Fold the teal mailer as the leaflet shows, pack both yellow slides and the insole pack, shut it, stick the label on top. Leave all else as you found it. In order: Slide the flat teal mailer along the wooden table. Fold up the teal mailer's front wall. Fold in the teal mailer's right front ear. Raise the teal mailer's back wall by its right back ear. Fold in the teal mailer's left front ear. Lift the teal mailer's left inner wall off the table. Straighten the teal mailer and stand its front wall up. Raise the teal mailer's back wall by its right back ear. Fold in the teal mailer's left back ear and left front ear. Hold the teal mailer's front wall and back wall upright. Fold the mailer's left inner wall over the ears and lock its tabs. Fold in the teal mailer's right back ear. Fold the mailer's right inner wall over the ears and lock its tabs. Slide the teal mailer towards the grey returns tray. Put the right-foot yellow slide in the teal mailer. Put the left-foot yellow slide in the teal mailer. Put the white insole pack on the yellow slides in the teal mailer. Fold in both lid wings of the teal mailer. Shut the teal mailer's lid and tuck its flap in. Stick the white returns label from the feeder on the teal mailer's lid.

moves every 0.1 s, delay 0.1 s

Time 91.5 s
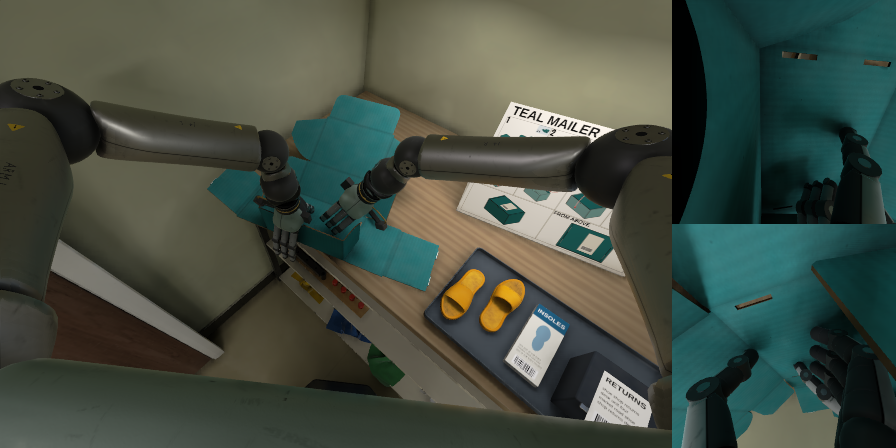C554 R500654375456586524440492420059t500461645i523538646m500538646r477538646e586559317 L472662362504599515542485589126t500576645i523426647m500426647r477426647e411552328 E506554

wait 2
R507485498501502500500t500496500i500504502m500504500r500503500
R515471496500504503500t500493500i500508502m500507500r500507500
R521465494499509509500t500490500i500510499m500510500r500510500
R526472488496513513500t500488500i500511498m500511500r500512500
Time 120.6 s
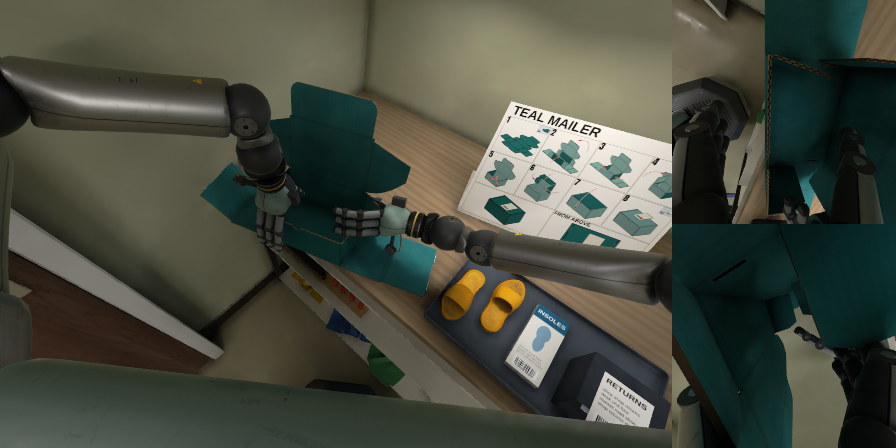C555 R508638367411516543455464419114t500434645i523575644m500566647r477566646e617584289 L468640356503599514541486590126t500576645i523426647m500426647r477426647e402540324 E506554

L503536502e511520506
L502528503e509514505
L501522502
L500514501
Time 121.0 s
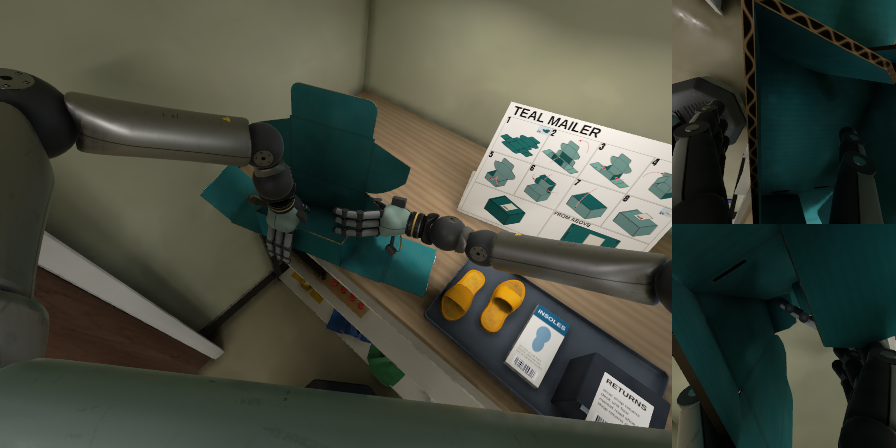C555 R508638366411516543454464419114t500434645i523575644m500566647r477566646e617584288 L470657357502599514541486590126t500576645i523426647m500426647r477426647e407549326 E506554

L500509500
L499506499
L499506499
L499504499
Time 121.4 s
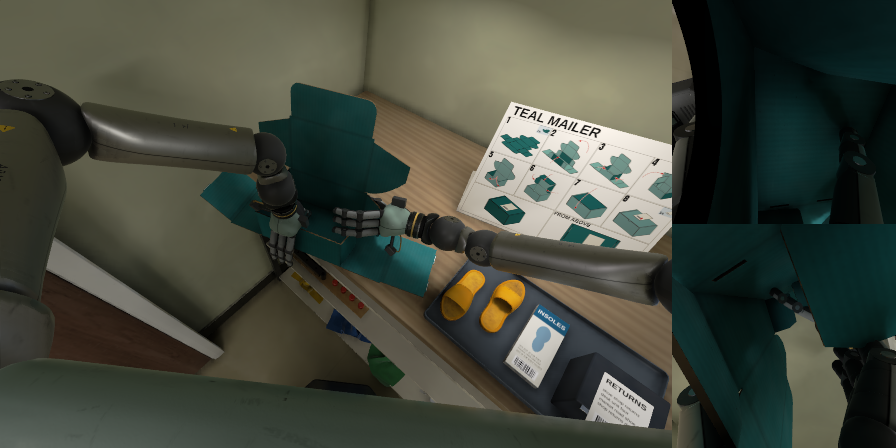C555 R508638366411516543454464419114t500434645i523575644m500566647r477566646e617584288 L470661358503599514541486590126t500576645i523426647m500426647r477426647e408552327 E506554

Lt500499500
hold
hold
L499505499t500499500
L499507499t500498500
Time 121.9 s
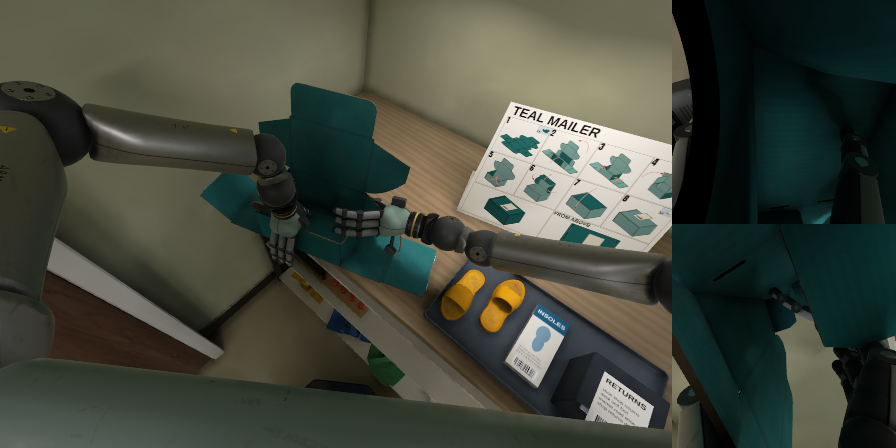C555 R508638367411516543454464419114t500434645i523575644m500566647r477566646e617584289 L470662358503599514541486590126t500577645i523426647m500426647r477426647e408552327 E506554

L498508498
L498509498t500498500
hold
L498510498
hold
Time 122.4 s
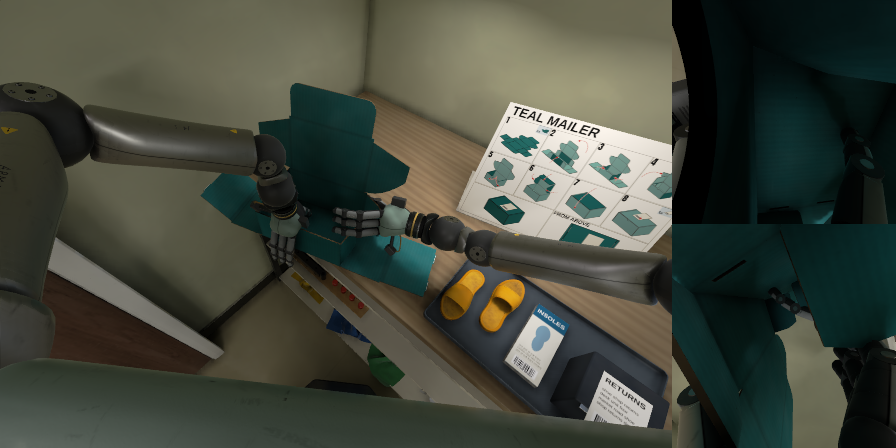C554 R508638367411515543454464419114t500434645i523575644m500566647r477566646e617584289 L470662359503599515541485590126t500577643i523426647m500426647r477426647e408552327 E506554

Lt500497502
Lt500496502
hold
Lt500496502
R501509497
R501506497 Lt500496503
R500503497t500499500i500495502m500502499r500502500
R500501497t500493499i500499501m500507498r500507499 Lt500495503
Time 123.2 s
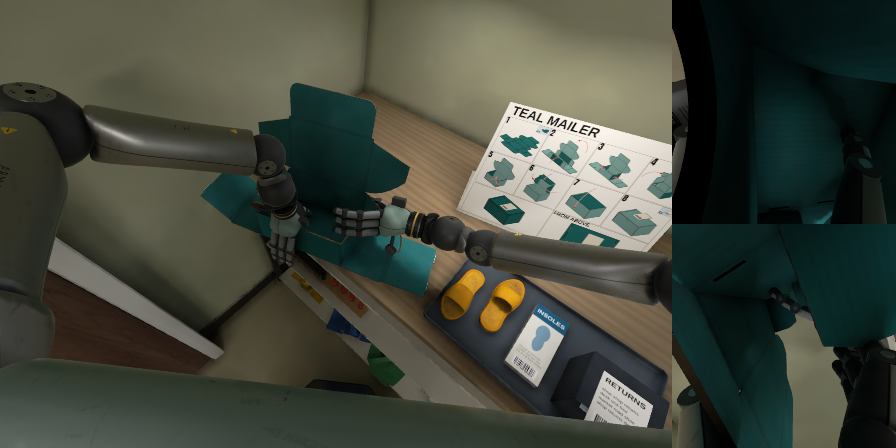C554 R508638367411516543454464419114t500434645i523574644m500566647r477566646e617584289 L470662359503599515541485590126t500577644i523426647m500426647r477426647e408552327 E506554

R499500496502500499500t500487497i500505499m500512497r500512497 Lt500495502
R498500496t500487497i500506499m500512497r500511497
R497500496500500500500t500489497i500507498
R497500496m500504499r500504499 Lt500495502
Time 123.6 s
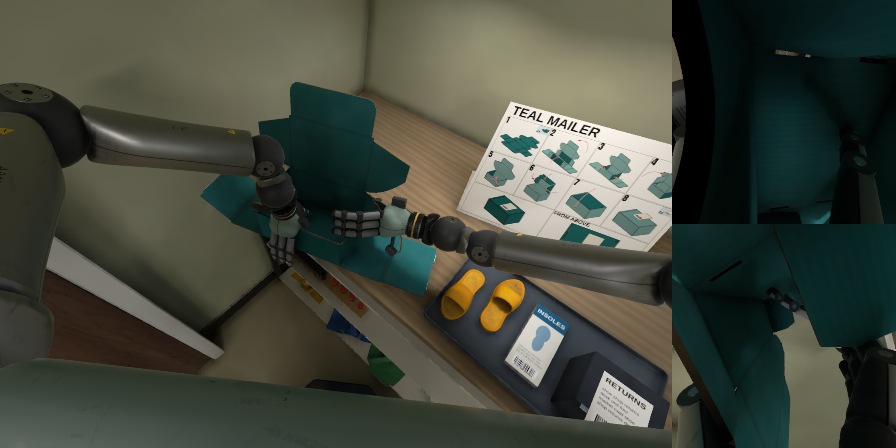C554 R508637365411516543454465418126t500423643i523577644m500576644r477576644e618583289 L470662359504599516541484590126t500576645i523426647m500426647r477426647e407552327 E506554

R497499496499499500500t500497499i500503499
R497498496498499500500t500499499 Lt500495502
R496498496 Lt500495501
R496498496498500501500t500502501i500499500
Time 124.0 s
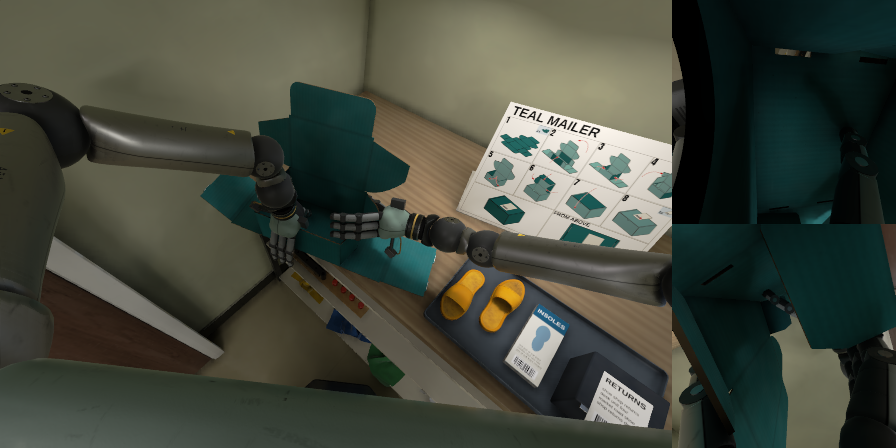C554 R507637364411517542455464418126t500416640i523582643m500580643r477580643e619583288 L470662359504599516541484590126t500576645i523426647m500426647r477426647e407552327 E506554

R497498497
Rt500503502i500498501
Rt500504502 Lt500494502
R498500500t500505503
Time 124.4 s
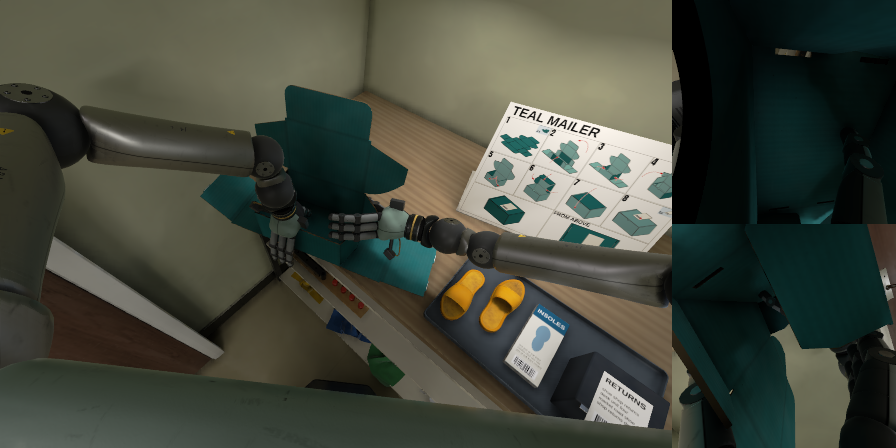C554 R506636363411517542455462419126t500415640i523581643m500580643r477580643e619583288 L470662359504599516541484590126t500576644i523426647m500426647r477426647e407552327 E506554

Lt500494503
Rt500501501i500498501m500498501r500498501
R497499500t500504502i500495502m500496502r500496502 Lt500493503
R496499500r500496502
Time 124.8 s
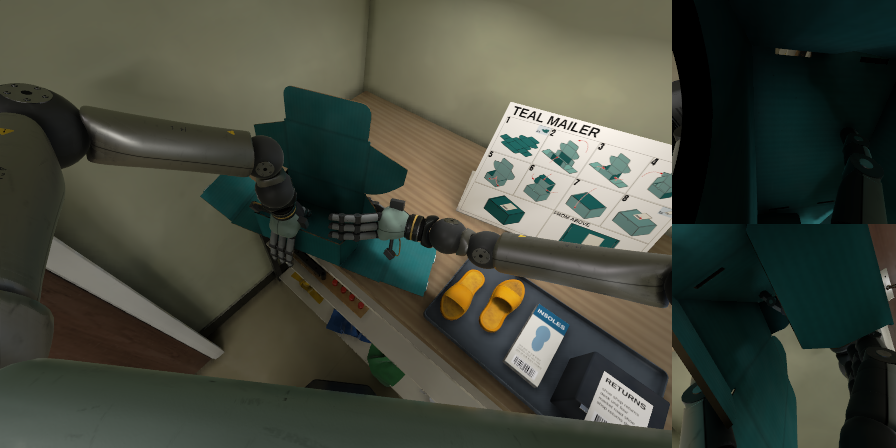C554 R506636363411517542455463419126t500417641i523580644m500580643r477580643e619583288 L470662359504599516541484590126t500577644i523426647m500426647r477426647e407553327 E506554

Rt500506503i500496502m500496502r500496502 Lt500493503
R496498500499499501500r500497501
R495498500
hold
